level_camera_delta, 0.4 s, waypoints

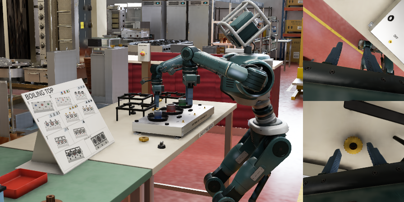R 31 498 2566, 0 100 1, -9 -1 100, 64. L 165 350 1882, 0 100 0, -6 0 100, 53. Base. Camera 1362, 0 18 98, 100 0 0

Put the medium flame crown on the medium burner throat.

R499521500499500500500 L500500500
